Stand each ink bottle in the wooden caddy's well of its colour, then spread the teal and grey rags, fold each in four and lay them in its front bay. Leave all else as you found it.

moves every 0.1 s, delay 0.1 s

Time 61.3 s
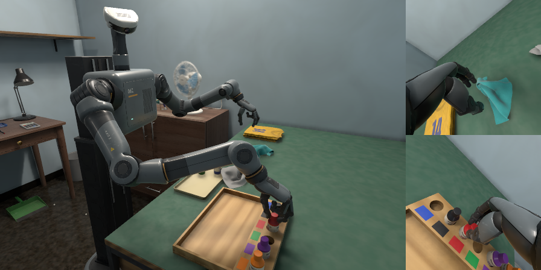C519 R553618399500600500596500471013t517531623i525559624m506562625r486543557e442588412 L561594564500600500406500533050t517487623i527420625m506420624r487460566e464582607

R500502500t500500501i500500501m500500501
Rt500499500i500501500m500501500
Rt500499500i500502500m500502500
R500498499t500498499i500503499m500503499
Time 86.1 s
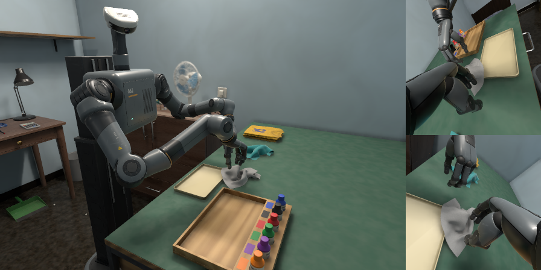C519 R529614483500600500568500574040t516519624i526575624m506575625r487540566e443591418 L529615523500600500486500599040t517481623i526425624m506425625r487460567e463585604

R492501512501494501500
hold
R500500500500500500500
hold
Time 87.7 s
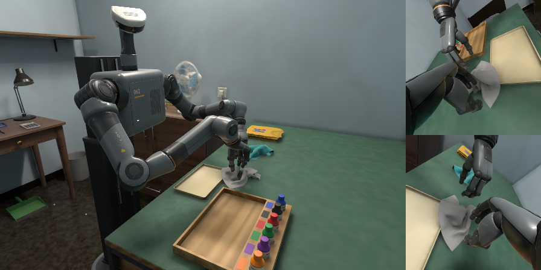C519 R535615474500600500568500573040t516519624i526575624m506575625r487540566e446591411 L541616508500600500494500600040t517481623i526425624m506425625r487460567e481585595

L498498501
hold
hold
R499506499500497500500 L500505498500502500500
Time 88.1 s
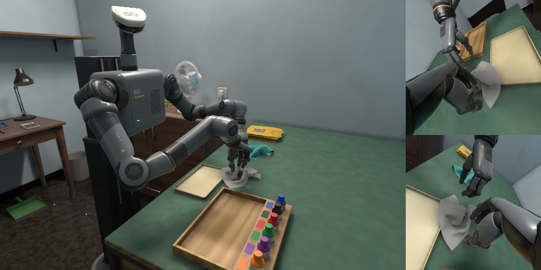C519 R534614474500600500568500573040t516519624i526575624m506575625r487540566e446591411 L540615508500600500494500600040t517481623i526425624m506425625r487460567e481585595

R497511500500493500500 L497510498500505500500
R494517501500488500500 L494516497500508500500
R492523501500484500500 L494522496500510500500
R492526501500483500500 L494524495500511500500
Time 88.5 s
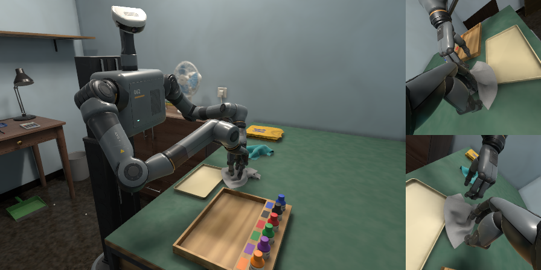C519 R532622474500600500555500584040t516519624i526575624m506575625r487540566e445591410 L538622507500600500505500600040t517481623i526425624m506425625r487460567e482586594

R493524501501485500500 L495523496500510500500
R495520500500491500500 L496520497500506500500
R498517500 L498516499
R500512500500499500500 L499511500
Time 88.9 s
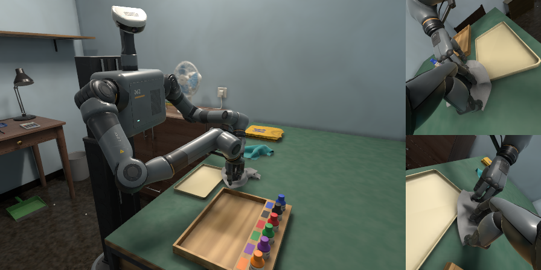C519 R530631474500600500542500591040t516519624i526575624m506575625r487540566e444591410 L537631506500600500515500599040t517481623i526425624m506425625r487460567e482588592

R500508500 L500508500
L500504500
hold
hold
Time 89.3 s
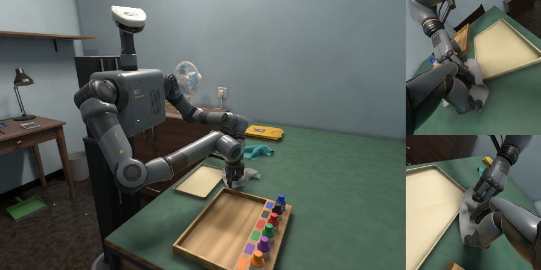C519 R530632475501600500541500591039t516518624i526574624m506574624r487540566e444591411 L536632505500600499515501599040t517481623i526425624m506426624r487460567e481588592

R500503500 Lm500499500
R500505500t501500500 Li500500501
Rm500501500
Rt501500500i500501501 Lm500499501
hold
Li500499500m500498501
Ri500502500
hold
Ri500503500
Rt501501500 L500503500
Ri500503501 L501504500i500500499
Lm500498501
L500504501
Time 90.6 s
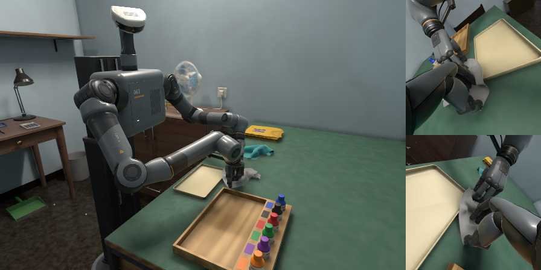C519 R530632475501600500541499591040t517518624i526574625m506575624r487540566e444591411 L536633505501600499515501599040t517482623i526425624m506426624r487460567e481588592

hold
Ri500504500 Lt500500501m500497502
Rt500503500i500498500m500497500 Lt500498500i500502500m500501501
Rt500505500i500495500m500495500 Lt500495501i500504501m500504501
Lt500495500m500504500
Rt500505500i500495500m500495500 Lt500495500i500504500m500505500
Rt500505500i499494500m500495500 Lt500493500i499506500m500505500
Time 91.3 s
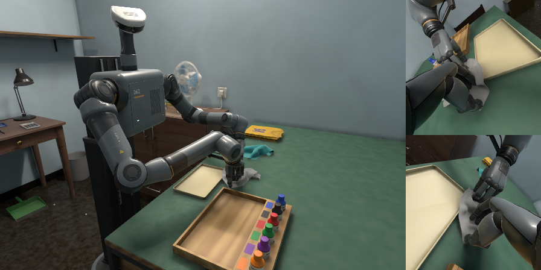C519 R530632475501600501541499591034t517521624i526573625m506571624r487540566e444592411 L536632505501600499515501599036t517480624i526428625m506428625r487460567e481588592

Ri500499500m500495500 Li499506499m500505500
R499505498t500505500m500495500 Li499506500m500505500
Rt500505500m500495500 L501505500t500492499i499506500m500505500
Rt500505500m500495500 Lt500491499m500505500
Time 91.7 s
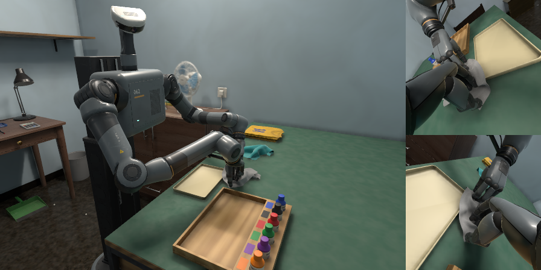C519 R530632475501600501541499591027t516525624i526572625m506565625r487540566e444592411 L536632506501600500515500599028t516478625i525435625m506432624r487460567e481588592

Rt500505500m500495500 Lt500496499i499506500m500505500
Rt501506500m500494500 Li499506499m500505500
Rt501507500m500494500 Li499506499m500505500
Rt501508499m500493499 Li499507500m500505500
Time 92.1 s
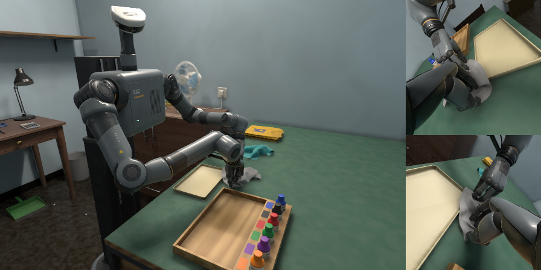C519 R530632475501600500541499591022t516528624i526571625m506560625r487540566e444592411 L536632505500600499515500599019t516475624i525441625m506437624r487460567e482588592

Rt501503499m500493499 Lm500499500
R501505501m500493499 Li500505500
Rm500494499 L501505503i499507499m500498500
Rm500494499 Lt501494499i500505498m500502500r500500499
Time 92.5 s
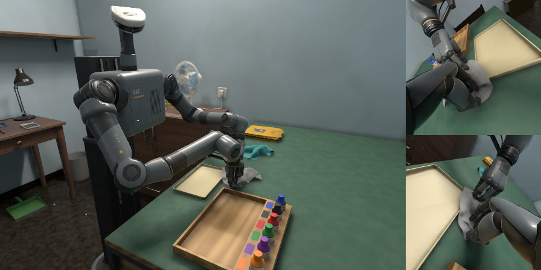C519 R530632475501600500541500591017t516529624i526570625m506554625r487540566e444591411 L536632505500600499515501599017t516475624i524445626m506438624r487460567e481588592

Rt501506499i500498500m500498499 Lt501487497i499508496m500506498r500500497
R500505499t501513497i500495499m500495497r500501498 Lt502481495i499510495m500510497
Rt502519494i499492498m500493495r500500497 Lt502484495r500500497
Rt502519494i499491498m500492496 L501503500r500500497
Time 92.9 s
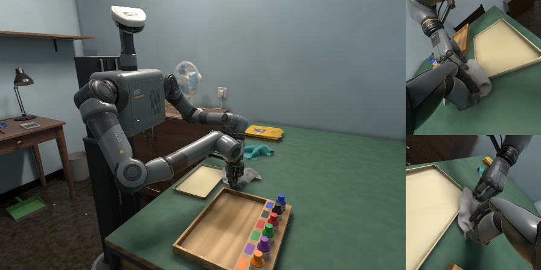C519 R530632475501600500541500591007t517535623i525568624m506550624r487540565e444592411 L536633506500600500515500599002t517466622i524451623m506444622r487460564e481588592

Rt501513495r500500497 Lt502487496i499508498m500503499r500500497
Rr500500497 Lr500500497
Rt501512496i500496499m500492497r500500497 Lt502486496i499509498m500502500r500500497
Rr500500497 Lt502484495i499509496m500503500
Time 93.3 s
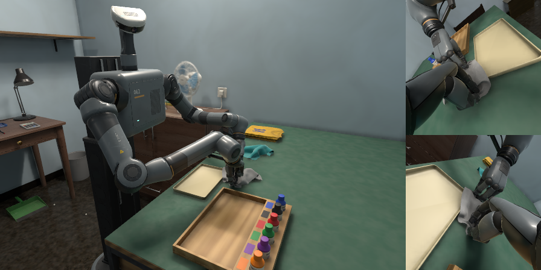C519 R530633475501600500541499591000t518539622i525562623m506550623r487540561e444592411 L536633506500600500515500599000t516466622i524452624m506449621r487460561e481588592

Lr500499498
Rt501513495i500497499m500491496r500501497 Lt503483495i499509496m500503500r500499498
R500504498 Li499510496m500503499
R500501498 L500500500r500499499
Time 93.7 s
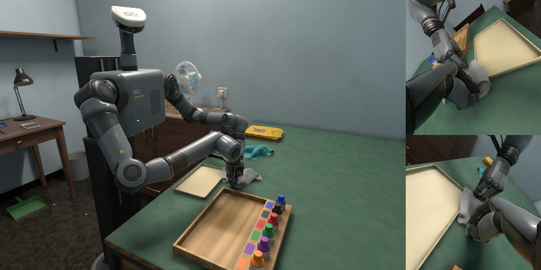C519 R530633475501600500541500591000t518539622i525561623m506550624r487541558e444592411 L536633506500600500515500599000t516465622i524452624m506450622r487459558e482588592

R500494498r500501499 L500493500
R500484499 L501484500t503483495m500504499r500499499
R500475500i500497500r500502499 L500476500r500499499
R500473500 L499474500m500504498
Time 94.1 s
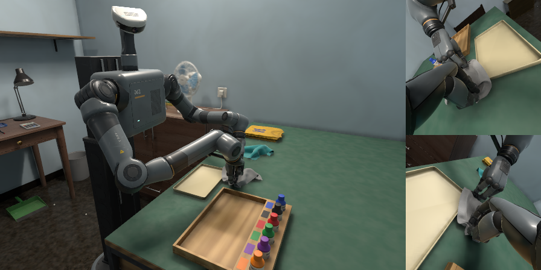C519 R530628474500600500541500591000t518539622i525561623m506550624r487542557e445590409 L537628506500600500515500599000t515464623i524452624m506450623r487458557e483587593

R500476501 L500476501t503483494m500505498
R500483501t500514495i500497499m500491496 L500483501
L500492500
R500498500
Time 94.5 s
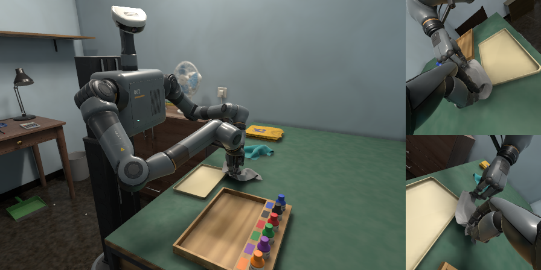C519 R530619475500600500541500591000t518539622i525560623m506550624r486543556e447588409 L537619506500600500515500599000t515464623i524451624m506450623r486457556e484585594

Rm500490495
Ri500496499
hold
hold
Rt500515495 L500500499
hold
hold
Rm500489494
Ri500495498
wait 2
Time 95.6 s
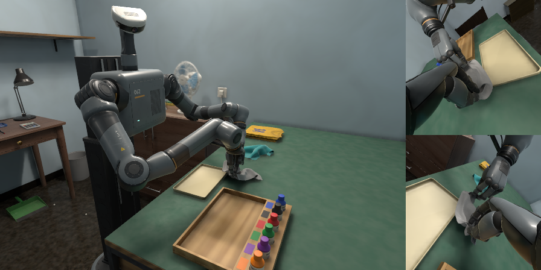C519 R530619475500600500541500591000t518540623i525560623m506550625r486543556e447588409 L536619506500600500515500599000t515464623i524451624m506450623r486457556e484585594

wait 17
R503490498501503500500 L505491500500499500500
R508479495501507500500 L511480499499496500500
R513467493502511499500 L518467498498493500500
R516458492502514498500 L522458498497491500500m500505497
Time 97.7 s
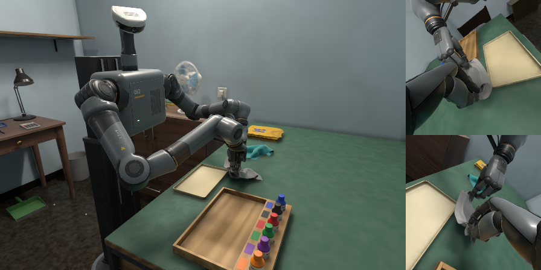C519 R533611473501600502550498587000t518540623i525560623m506550625r486543556e448587408 L541611505500600498509502600000t515464623i524451624m506450623r486457556e488583593

R518454491502515498500 L525454497497490500500e519493491
R519455491502515498500 L526456497497490500500
R522459491503515498500 L529460496497490500500
R525464489503516497500 L534465496497490500500
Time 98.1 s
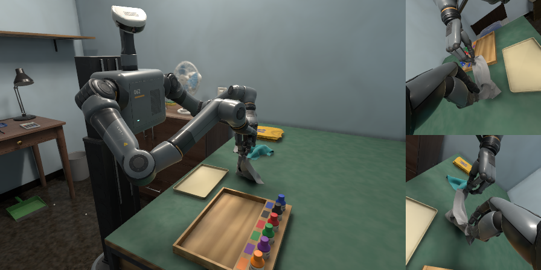C519 R542592469504600505568494573000t519540623i525560623m506550625r486543556e454581408 L553592503500600494494506600000t515464623i524451624m506450623r486457556e496580589

R529470488503516496500 L539470495496490499500
R533475488502515495500 L542475494495490498500t504483494
R536479488502515494500 L545479494494490498500
R537481488503515494500 L547481494494490498500
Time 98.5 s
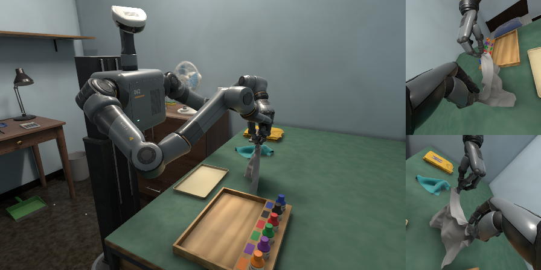C519 R556580464512599507583487554000t519540623i525560623m506550625r486543556e461576410 L571580501503599487479514597000t515464623i524451624m506450623r486457556e506575582

R538482488503515494500 L548482493494490498500
R538482488502516494500 L548483492494490497500
R538482488502516494500 L549483493495490497500
R536483489502515494500 L547483494495490497500
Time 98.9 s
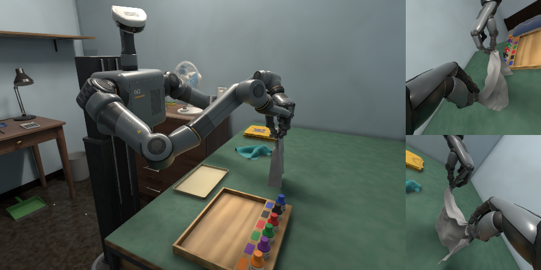C519 R573572458521598507592478533000t519540623i525560623m506550625r486543556e468570415 L592572497508598479465522591000t515464623i524451624m506450623r486457556e515569572

R529486491502512495500t500515494 L537486495495492498500
R521490493501508496500 L526491496497494498500
R511495496501504497500 L513496497
hold
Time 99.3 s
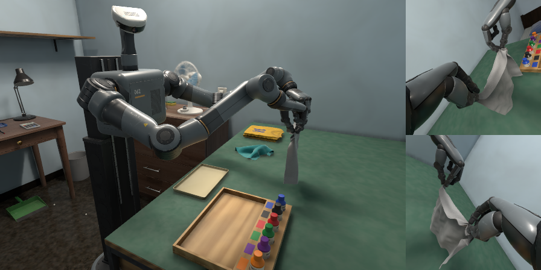C519 R583568455526596506594473521000t519540623i525560623m506550625r486543556e472566418 L604568495511596475458527587000t515464623i524451624m506450623r486457556e520565566

hold
hold
hold
hold
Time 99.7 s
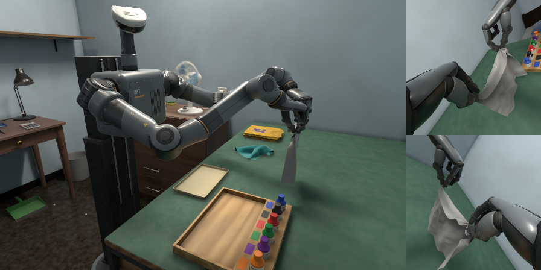C519 R583568455527596506594472520000t519540623i525560623m506550625r486543556e472566418 L604568496512596476458527587000t515464623i524451624m506450623r486457556e519565566

hold
L500499500
hold
hold
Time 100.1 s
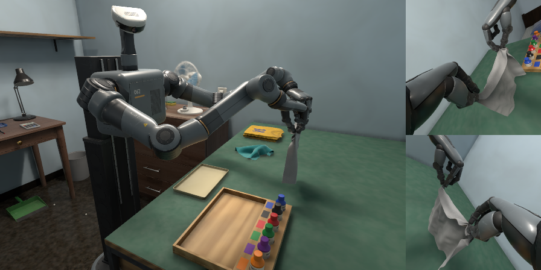C519 R583568455527596506594472520000t519540623i525560623m506550625r486543556e472566418 L605568496512596476458527587000t515464623i524451624m506450623r486457556e519565566

hold
hold
hold
hold
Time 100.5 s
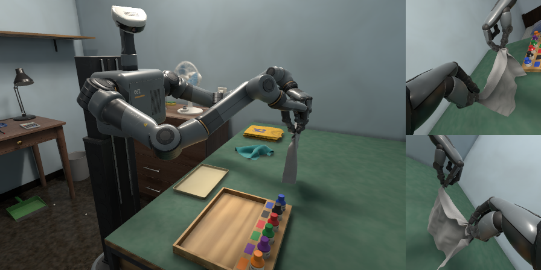C519 R583568455527596506594472520000t519540623i525560623m506550625r486543556e472566418 L605568496512596476458527587000t515464623i524451624m506450623r486457556e519565566

hold
hold
hold
hold
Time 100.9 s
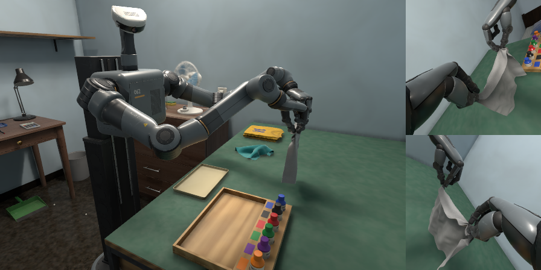C519 R583568455527596506594472520000t519540623i525560623m506550625r486543556e472566418 L605568496512596476458527587000t515464623i524451624m506450623r486457556e519565566

hold
hold
hold
hold
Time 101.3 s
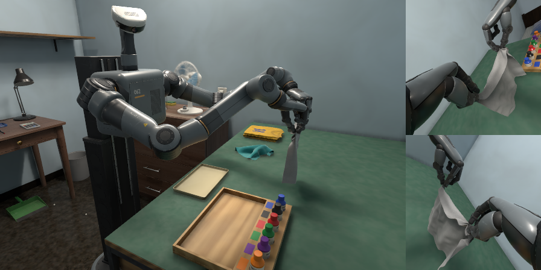C519 R583568455527596506594472520000t519540623i525560623m506550625r486543556e472566418 L605568496512596476458527587000t515464623i524451624m506450623r486457556e519565566

hold
hold
hold
hold
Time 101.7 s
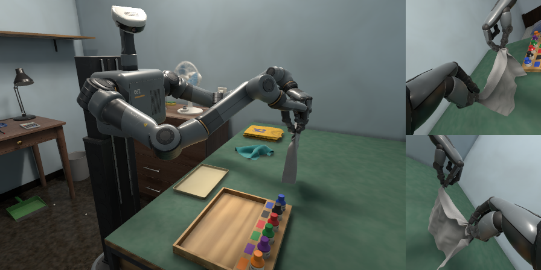C519 R583568455527596506594472520000t519540623i525560623m506550625r486543556e472566418 L605568496512596476458527587000t515464623i524451624m506450623r486457556e519565566

hold
hold
hold
hold
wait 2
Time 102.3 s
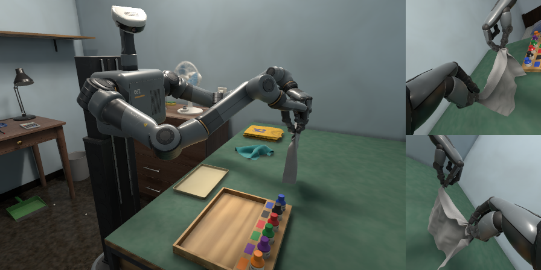C519 R583568455527596506594472520000t519540623i525560623m506550625r486543556e472566418 L605568496512596476458527587000t515464623i524451624m506450623r486457556e519565566

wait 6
R504508496500498500500 L504503496499499500500
R508518490500494499500 L509507492498498499500
R514529483500490498500 L515511487498498499500
R515536481501488498500 L515515485498498499500
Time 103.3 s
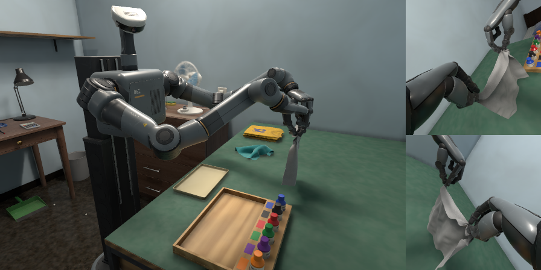C519 R586573453527596508592471526000t519540623i525560623m506550625r486543556e471567417 L607570494513596474457529585000t515464623i524451624m506450623r486457556e520565563

R503536492501491499500 L502520495500498499500
R489531506500496501500 L486525508501499500500
R479527516499499502500 L475527518502499501500
R475526520498500502500 L471527523502500501500
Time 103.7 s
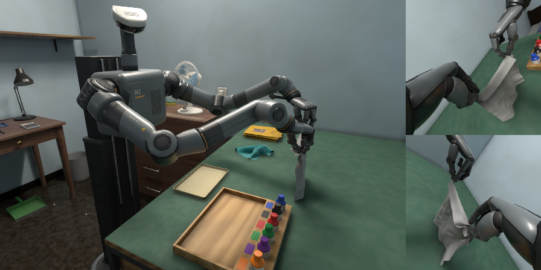C519 R585588451526596511589471536000t519540623i525560623m506550625r486543556e467573417 L606580493513596475455529585000t515464623i524451624m506450623r486457556e516572567

R474527520498500503500 L470528523502500501500
R475527519499500503500 L470529521503500502500
R475527518499500503500 L470530519503500502500
R475527518499500503500 L470529520503501502500
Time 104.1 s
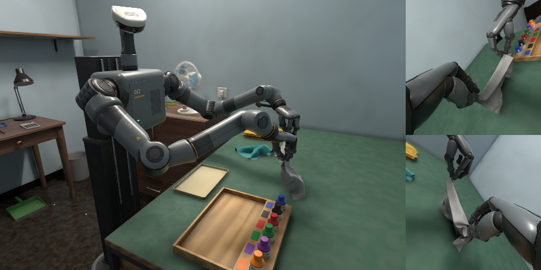C519 R574600460523597509590475536000t519540623i525560623m506550625r486543556e459583417 L593592503512597479454525585000t515464623i524451624m506450623r486457556e504580579

R475527519499500503500 L470529521503501502500
R475527519499499503500 L470529521502500502500t504483494
R475526518499499503500 L470529521502500502500
R475525518499500503500 L471529520503500502500
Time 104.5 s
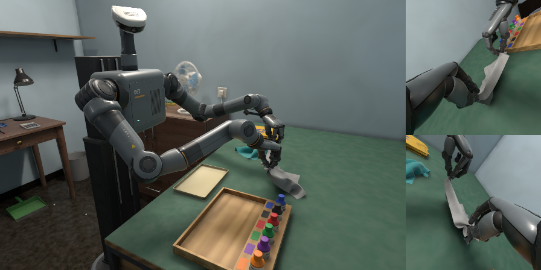C519 R563611468519598508591480537000t519540623i525560623m506550625r486543556e452591419 L580605512510598482454521586000t515464623i524451624m506450623r486457556e491585588

R476524516499500503500 L473527518
R478522514 L473526516501500501500
R479520512 L475526514
R480518511 L477525513
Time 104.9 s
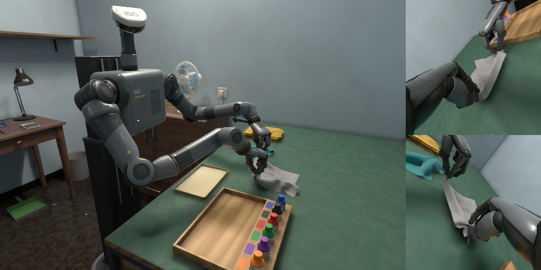C519 R553621475516598507591483537000t519540623i525560623m506550625r486543556e445597422 L568617520509598484453518587000t515464623i524451624m506450623r486457556e478588595

R481517509 L478524511
R484517508 L481523510
R489516505 L487521507
R494515503 L493519504
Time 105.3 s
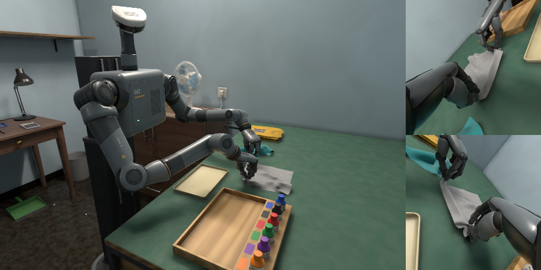C519 R545628479516598507591482537000t519540623i525560623m506550625r486543556e438600423 L559627524509598484454518587000t515464623i524451624m506450623r486457556e468589597

R497512501 L497515502
R498508501 L498510501
R498506500 L498507501e498504497
hold
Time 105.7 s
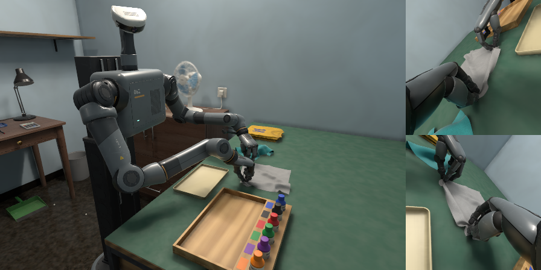C519 R544632480516598507591482537000t519540623i525560623m506550625r486543556e437601424 L558632525509598484454518587000t515463623i524451624m506450623r486457556e466590597

hold
hold
hold
hold
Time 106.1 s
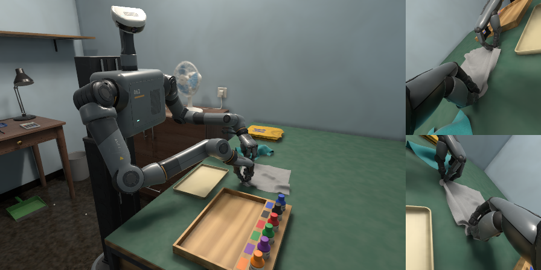C519 R544632480516598507591482537000t519540623i525560623m506550625r486543556e437601424 L558632525509598484454518587000t515463623i524451624m506450623r486457556e466590596

R499503498t500511496i500497500m500492496r500499501 L499503501t504487496i499507497m500502499r500500501
R497503498t499497499i501505501m500506499r500498504 L498503502t503500499i501493501m500490501r500501504
R495503497t498481501i501514502m500518500r500498507 L497503503t502515501i502476502m500477502r500503507
R494502497t498475502i502516501m500521500r500500507 L497502503t502521501i502474501r500501506
R493501498t498472502i501512500m500522500r500500506 L496501503t501525502i502476498m500481501r500500506
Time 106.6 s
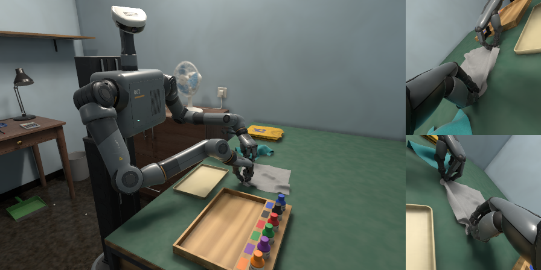C519 R542632479516598507591482537012t518536622i526569625m506561625r487541561e435602423 L557632526509598484454518587011t516465622i525439627m506435624r487460561e465590597

R493503498t499475501m500513500r500499504 L496502504t501524501i501488498m500491500r500500504
R493504498t499477500i500502500m500506500 L496503504t501521500
R493505497t499480500 L496504505t500519500i500499500
R492505497t499482500 L496504505t500517500
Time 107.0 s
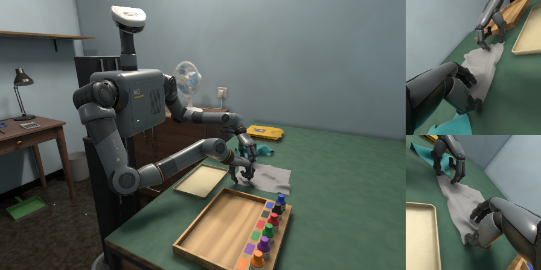C519 R540631479516598507591482537043t517518622i526578625m506577625r487540566e433602422 L555632527509598484454518587043t518481622i526422625m506423625r487460566e464589598

R492505497 L496504504t500516501
R493505498 L496504505t499515501
R493505498 L496504506
R492505497t498487501 L496504506
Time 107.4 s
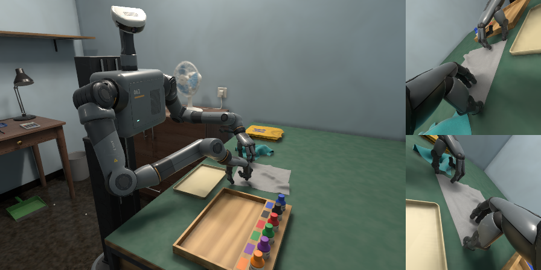C519 R537631478516598507591482537047t518514622i526578625m506577625r487540566e431603421 L554631528509598484454518587046t519485623i526422625m506422625r487460566e462589599

R492503496 L496503506t498514501
R493498496t497488501 L497497506t497514501
R495491496t496488500 L498489505t496514501
R498480499t498498500 L500480501t497507500
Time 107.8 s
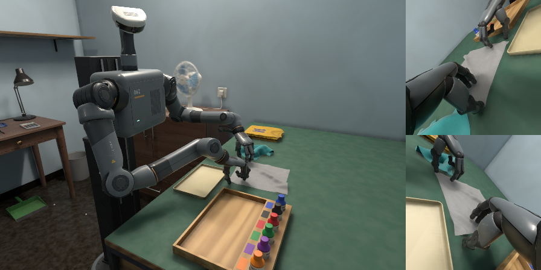C519 R534630477516599507591483537055t516505624i526578625m506577625r487540566e429603420 L553630530508598485453517587055t517494624i526422625m506422625r487460566e461588600

R501472499500501500500t500509500 L502474499500500501500t500492500
R504476496500506501500t501511500 L506476496501497501500t501488500
R507484494500511502500t501509500 L511483493502493502500t501488500
R509491492500515503500t501505500 L515490491502490502500
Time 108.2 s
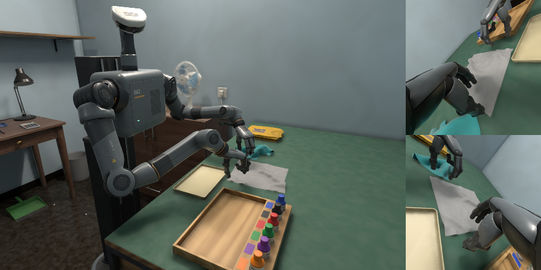C519 R535620476515599506594484531049t516512624i526578625m506577625r487540566e432602421 L554620529508599486450516585050t517489624i526422625m506422625r487460566e465586601

R511495490500517504500 L518495490502488502500
R512496489500518504500e513497508 L520497489502487502500
R512496488500518503500e517492499 L520497488503487503500
R512496488499518503500e519490497 L519497488503488503500
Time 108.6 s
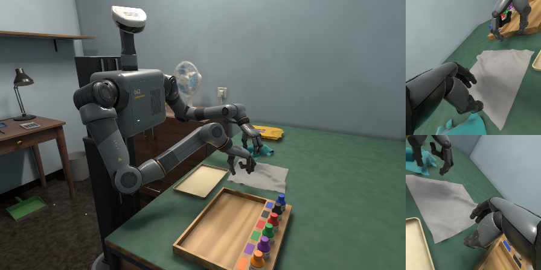C519 R540618471511599503599489506045t517516624i526578625m506577625r487540566e438601424 L562618525506599491435511575046t517484624i526422625m506422625r487460566e473589596

R512497488499519503500e521488495 L519497489503488502500
R512496489500519503500e523485492 L519497489503487502500
R511496488500518504500e522486495 L519497489503487502500
R511496488500518504500e521485498 L519496489503488502500
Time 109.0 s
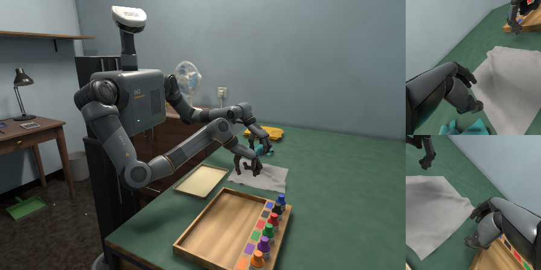C519 R545617466506600501597494478045t517516624i526578625m506577625r487540566e447595422 L571617520503600496422505562046t517484624i526422625m506422625r487460566e482591588

R512496489500518503500e522482496 L519496490502488502500
R510497491500515502500e519483495 L515497492502490502500
R506498493500510502500e512490499 L511498494502493501500
R503498497500505501500e505496501 L505499496
